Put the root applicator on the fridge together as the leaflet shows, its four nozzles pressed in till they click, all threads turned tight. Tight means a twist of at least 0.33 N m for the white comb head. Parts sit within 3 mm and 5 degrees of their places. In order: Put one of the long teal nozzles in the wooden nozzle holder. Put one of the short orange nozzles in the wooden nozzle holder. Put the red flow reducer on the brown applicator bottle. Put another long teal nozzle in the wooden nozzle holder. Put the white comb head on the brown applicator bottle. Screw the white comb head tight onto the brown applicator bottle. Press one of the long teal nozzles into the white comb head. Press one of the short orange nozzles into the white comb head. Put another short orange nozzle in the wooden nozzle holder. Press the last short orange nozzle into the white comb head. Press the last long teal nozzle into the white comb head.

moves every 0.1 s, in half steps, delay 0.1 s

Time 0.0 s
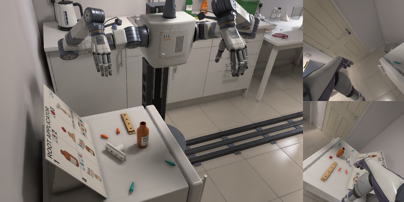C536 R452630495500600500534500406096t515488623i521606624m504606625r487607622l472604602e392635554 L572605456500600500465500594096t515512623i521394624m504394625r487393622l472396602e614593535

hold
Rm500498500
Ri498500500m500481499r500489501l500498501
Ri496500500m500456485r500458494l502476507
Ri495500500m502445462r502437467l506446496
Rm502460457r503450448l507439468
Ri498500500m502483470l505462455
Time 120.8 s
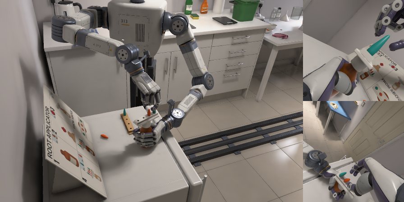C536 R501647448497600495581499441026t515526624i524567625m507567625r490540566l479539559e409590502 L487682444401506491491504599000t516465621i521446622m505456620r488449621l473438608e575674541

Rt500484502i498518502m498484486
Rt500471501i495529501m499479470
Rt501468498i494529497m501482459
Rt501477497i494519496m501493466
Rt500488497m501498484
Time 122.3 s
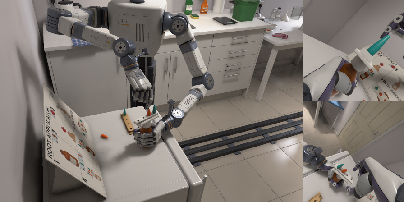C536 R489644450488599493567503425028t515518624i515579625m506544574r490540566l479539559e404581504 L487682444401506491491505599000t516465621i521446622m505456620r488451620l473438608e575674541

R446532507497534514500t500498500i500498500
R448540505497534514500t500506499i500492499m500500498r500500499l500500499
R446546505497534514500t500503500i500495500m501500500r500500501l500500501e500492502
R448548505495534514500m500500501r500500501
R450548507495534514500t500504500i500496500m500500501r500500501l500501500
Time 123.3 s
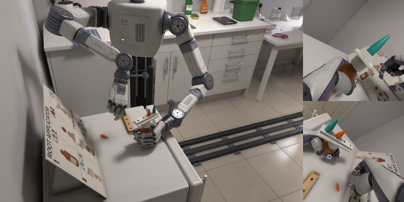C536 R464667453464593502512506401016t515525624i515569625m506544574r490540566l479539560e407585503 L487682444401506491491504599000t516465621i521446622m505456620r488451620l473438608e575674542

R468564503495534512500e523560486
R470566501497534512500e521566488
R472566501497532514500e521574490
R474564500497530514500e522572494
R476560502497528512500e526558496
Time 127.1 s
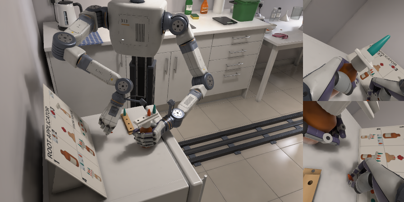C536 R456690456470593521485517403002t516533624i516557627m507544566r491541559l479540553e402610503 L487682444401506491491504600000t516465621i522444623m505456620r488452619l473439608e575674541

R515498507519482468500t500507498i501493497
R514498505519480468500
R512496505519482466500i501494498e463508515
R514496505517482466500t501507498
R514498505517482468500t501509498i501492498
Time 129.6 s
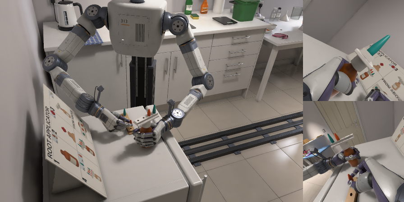C536 R478689467581550530534500406003t516533625i516557626m507545566r490542558l479540553e378653537 L487682444401506491491504599000t516465621i522446622m505456620r488451620l473438608e575674541

Lt500475491i499512496r500499500
hold
Li499511497
Lr501503499
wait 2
R500502498496500498500
R498504498490500497500
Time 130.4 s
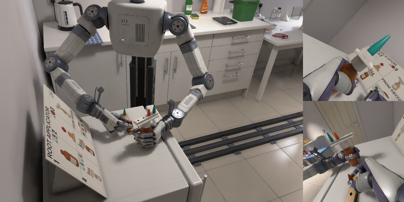C536 R478689467582550530534500406002t516533625i516557626m507544567r490542559l479540553e378653538 L487682444401506491491504600001t516466621i522444624m505456620r488452620l473438608e575674541

R498506498486500495500
R498506496486500495500
R500508498
R500512498496500498500
R500512498
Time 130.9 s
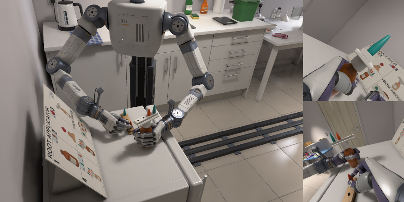C536 R478690467583550525534490407002t516533625i516557626m507544567r490542559l479540553e380658542 L487682444401506491491504600001t516466621i522444624m505456620r488452620l473438608e575674541

R500512500
hold
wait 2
R500502498
hold
hold
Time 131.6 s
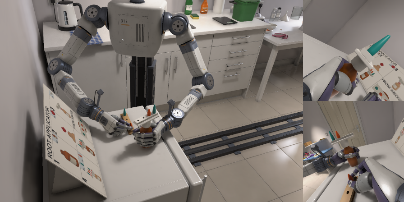C536 R478692467583550525534489407002t516533625i516557626m507544567r490542559l479540553e381659542 L487682444401506491491504600001t516466621i522444624m505456620r488452620l473438608e575674541

hold
Rt500503499i500497499
R500502498t500499500i500499500 Li498513495r500501500l501502500
Rt500498500i500502500
Rt500496500i499504500
Rt500491500i499512499m500500502r500499502l500500502 Li499514495r500501500
Rt500493499i499510499m500500505r500500502l500499504
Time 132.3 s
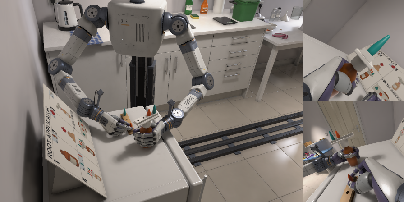C536 R478693467583550525534489407007t516530625i515560626m507544567r490542559l479540554e381659542 L487682444401506491491504600000t516465621i522445623m505456620r488451620l473438608e575674541

R500492500t500497500i500506500m500500505r500500502 Li498512496r499500500
R500482500t499500500i500501500m500500505r500500502l500499503e487484491
R500470498t499501500m499500502r500500502
R500462498m499500502r500500502l500500502 Li499514495r500499500
R500460498t500501500r500500502
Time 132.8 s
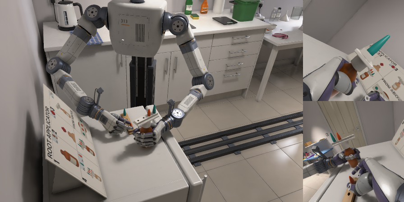C536 R478688467583550525534489407016t515525624i515568625m506544573r490542563l478539558e378656540 L487682444401506491491505599000t516465621i521444623m505456620r487450620l473438608e575674541

R500464500m500500501
R500478500r500499501 Li499513495r501503499
R500492498r500499501
hold
Rr500499501
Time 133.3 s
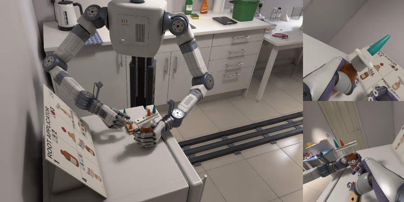C536 R478682467583550525534489407015t515526624i515568625m506543574r490541565l478539559e376653539 L487682444401506491491504599000t517465621i522445623m505456620r488451620l473438608e575674541

hold
R500500500500498502500
R500500500497496506500
R500498502493492511500
R502498504488488517500
R503496506484484524500
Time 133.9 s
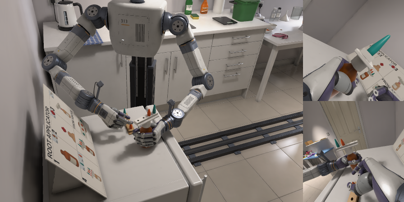C536 R478682468580555526538488408015t515526624i515568625m506543574r490540566l478539559e376650537 L487682444401506491491504599000t517465621i522446623m505456620r488451620l473438608e575674541

R503494508480482528500
R503494508480482528500
R503494510481480530500
R503496508481480530500e497454468
R505494510479480530500
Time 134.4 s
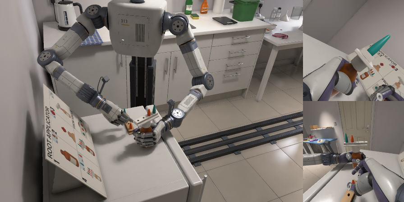C536 R478682470560576526555485418015t515526624i515568625m506543574r490540566l478539559e374640530 L487682444401506491491504599000t517465621i522446623m505456620r488451620l473438608e575674541

R505496508478482528500
R505496510480480528500
R503496510481480530500
R503496510481480530500 Li499511496l500502499
R503496510479482530500
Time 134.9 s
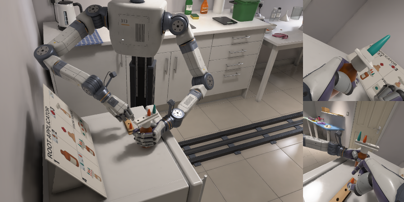C536 R478681472535592519571487431015t515526624i515568625m506543574r490540566l478539559e375632524 L487682444401506491491504599000t517465621i522446623m505456620r488451620l473438608e575674541

R505496510480482528500
R503498510480480528500
R503498510480480528500
R503500512482482528500
R505498508484486522500
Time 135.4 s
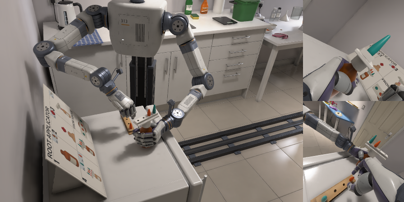C536 R477681474509599506584495445015t515526624i515568625m506543574r490540566l478539559e379626519 L487682444401506491491504600000t516465621i522446622m505456620r488451620l473438608e575674541

R503500506489490515500
hold
hold
hold
Rt500499500i500501500m500500501
Rt500491502i500511502m500501512
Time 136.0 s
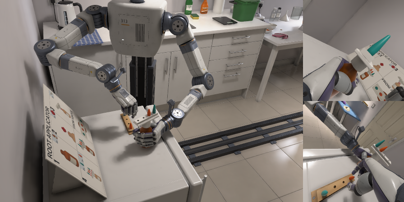C536 R477680475500600500587500450015t515526624i515568625m506543574r490540566l478539559e380624517 L487682444401506491491504600000t516465621i522446622m505456620r488451620l473438608e575674541

Rt500478502i501523502m499513534
Rt500468499i504530499m497542546
Rt500472497i508525497m498553537
Rt500482497m501542517 Li498510497r500502499
Rm502525502
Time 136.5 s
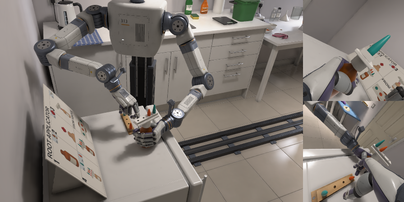C536 R477680475500600500587500450088t515492624i521603625m504588626r490540566l478539559e380624517 L487682444401506491491504600000t516465621i522446622m505456620r488451620l473438608e575674541

Rm502513499
Ri501501500 Li499513495
R500500498t500512501i501485501m501489499
R502498496500502500500t500517501i500485501m500489500
R501494494500504500500t500515501i500488500m500488500
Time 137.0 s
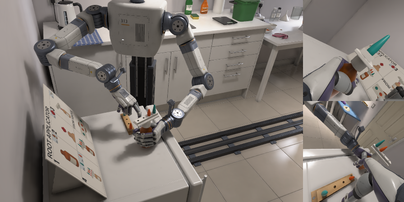C536 R477680475500600500587500450088t515495624i524596626m506598625r490540566l478539559e380624517 L487682444401506491491505599000t516465621i520445622m505456620r488452619l473438608e575674541

R503494494500504500500t500512500i500490499m500488500
R501494494500504500500t500514500i500488500m500488500
R501496494t500513500i500488500m500488500
R501496494500504500500t500511500i500488500m500488500
R503498492500506502500t500509500i500489500m500488500
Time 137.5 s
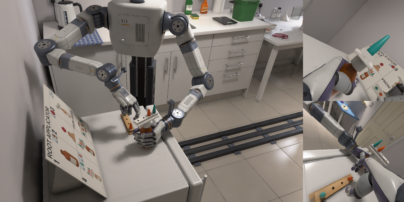C536 R478679474500600500585500448048t515516624i524578625m506580625r490540566l478539559e381624517 L487682444401506491491505599000t516465621i520446622m505456620r488452619l473438608e575674541

R505500489500508502500t500507500i500495500m500493500
R505502488500510500500t500502500i500496500m500495500
R505504489500510500500i500499500m500499500 Lt499475490
R503506490500510500500t500503499i500497499m500497499r500500499
R503506490500510500500t500502500i500499500m500498500r500501500
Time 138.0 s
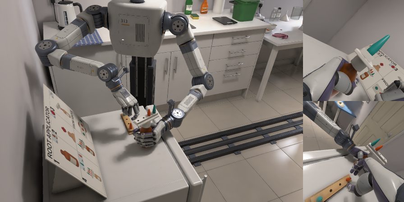C536 R479679472500600500581500441031t515523624i524569625m506570625r490540566l478539559e383625516 L487682444401506491491505599000t516465621i520446622m505456620r488452619l473438608e575674541

R503510490500508500500t500504500i500498500m500498500
R503512492500508500500t501507499i500497500m500497499r500500498l501500498e510502495
R503516492500508500500t500499500i500501500m501500500r500499500l501500500
R503518492500508500500t500498500i500502500m500501500r500500501
R501520492500506500500
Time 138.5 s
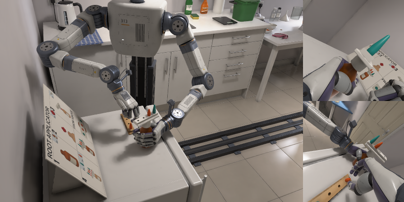C536 R480682470500600500576500435024t515528624i524567625m507567625r490540565l479539559e384626515 L487682444401506491491504599000t516465621i520446622m505455620r488452619l473438608e575674541

R501518492500506500500
R501518494500506500500
R502516496
R502516496
R500514496500502500500
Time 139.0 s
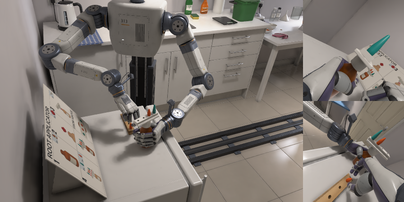C536 R480686468500600500573500432028t515526624i524569625m506568625r490540566l479539559e385629515 L487682444401506491491504599000t516465621i520446622m505455620r488452619l473438608e575674541

R500514498
R500514498
R502514498
R502514498
R500510498
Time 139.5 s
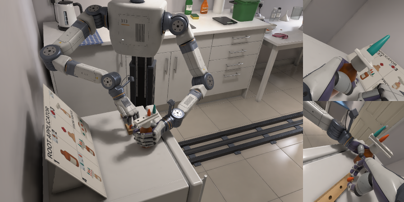C536 R480689468500600500573500431028t515526624i524569625m506568625r490540566l479539559e386631516 L487682444401506491491504599000t516465621i520446622m505455620r488452619l473438608e575674541

R500508498
R500508500
R500510500
R500508498
R500506498
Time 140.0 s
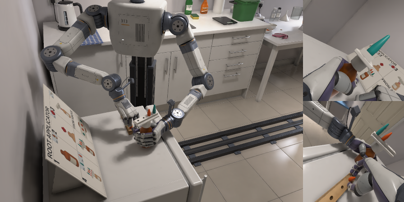C536 R480691468500600500573500431028t515526624i524569625m506568625r490540566l479539559e386632516 L487682444401506491491504599000t516465621i520446622m505455620r488452619l473438608e575674541

hold
hold
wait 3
Rt500504500i500496500m500496500
hold
Rt500504500i500496500m500496500
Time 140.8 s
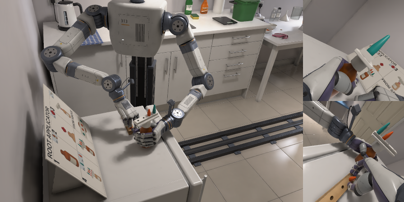C536 R480692468500600500573500431022t515528624i524566625m506566625r490540566l479539559e386632516 L487682444401506491491504599000t516465621i520446622m505455620r488452619l473438608e575674541

Rt500503500i500496500m500496500
Rt500503500i500496500m500496500
Rt500503500i500496500m500496500
Rt500503500i500496500m500496500
Rt499503500i500496500m500496500
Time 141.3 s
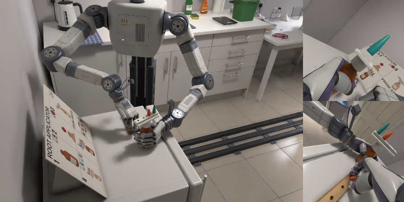C536 R480692468500600500573500431012t516533624i524560625m506560625r490540566l479539559e386632516 L487682444401506491491504599000t516465621i520446622m505455620r488452619l473438608e575674541

Rt499503500i500495500m500496500
Rt500499500i500495500m501500500
Ri500495500m500501500
Rt500499500i500495500
Rt500509498i499498499m499496499r500500499
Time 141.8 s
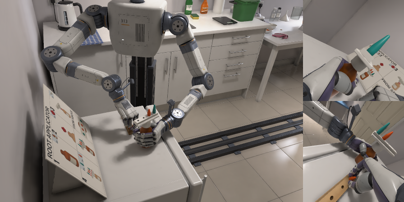C536 R480692468500600500573500431009t515532624i524553626m506559625r490540566l479539559e386632516 L487682444401506491491504599000t516465621i520446622m505455620r488452619l473438608e575674541

Rt501514496i498496497m500493497r500500497l500500497
R500500498t501511497i499498498m500495498 Lt499476491l499501500
R500496498t501510497i499495498m500494497r500500497
R500486498t501512496i499494498m499493497r500500497l501500498
R500474500t501513496m499492497l501501498
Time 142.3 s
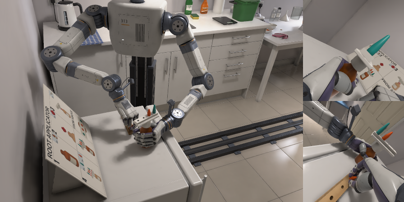C536 R480691468500600500573500431005t515535624i524553625m506558625r490540562l479539556e386632516 L487682444401506491491504599000t516465621i520446622m505455620r488452619l472438608e575674541

R500456498r500500497l501501498
R502434496t501513496r500500497l500500498e493460489
R505416491m500491496l500500498e498448482
R512400481r499501497l500500498
R519400468
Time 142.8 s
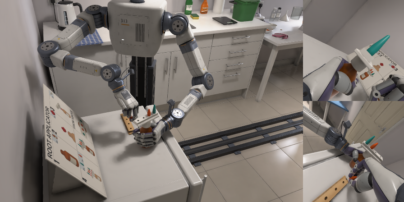C536 R481674467500600500573500431004t515536624i524552625m506558626r490540558l479540553e386622513 L487682444401506491491504599000t516465621i520446622m505455620r488452619l472438608e575674541

R528398453
R533404445r500501499l500501499 Ll500502500
R539408440
R539424438
R540446434t500512496r500501499l500501499
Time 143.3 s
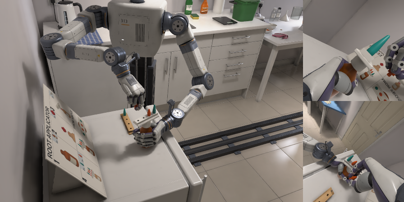C536 R489650454500600500573500432004t515536624i524552625m506558626r490542557l478541551e397610505 L487682444401506491491505599000t516465621i520446622m505455620r488452619l472438608e575674541

R537480440t500513495m500490495
R530510451r500501499
R517526468t500516495i498494498m500489495
R507528483t500514495i499495498m499490495e514508497
R501520494498502500500t500513496i499496499m499491496e502502500
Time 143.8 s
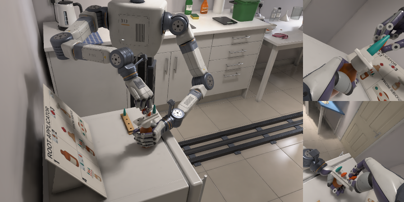C536 R495651444500600501573501432004t515536624i524552625m506558625r490543556l478542551e407610502 L487682444401506491491505599000t516465621i520446622m505455620r488452619l472438608e575674541

Ri499496498
Ll501503500
hold
hold
R500502498
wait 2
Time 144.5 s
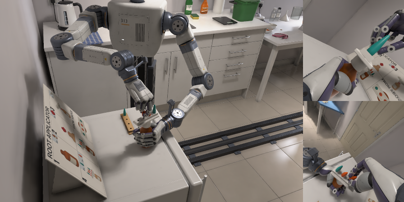C536 R495652444500600500572500431004t515536624i524552624m506558625r490543556l478542550e407610502 L487682444401506491491505599000t516465621i520446622m505455620r488452619l472438608e575674542

R500504500496500500500
R500508502492500499500
R500510502
R500510500i499497499m500490495
R500510498
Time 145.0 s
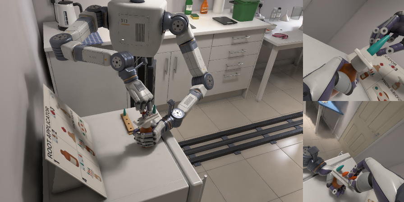C536 R495653444500600496572497431004t515536624i524552624m506558625r490543556l478542550e405611502 L487682444401506491491505599000t516465621i520446622m505455620r488452619l472438608e575674542

R500512500
R500516500
R500518498t500515495i499496499m499489495
R500522498t500517494i498495498m499488494
R500524498t500519493i498494498m499487494
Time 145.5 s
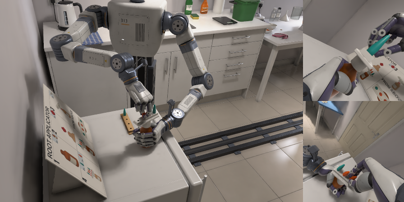C536 R495655444501600496572496431003t515536624i523552625m506557625r490543556l478542550e405612503 L487682444401506491491505599000t516465621i520446622m505455620r488452619l472438608e575674542

R498522498
Rm500488494
R498508498
R500502498
R500500498
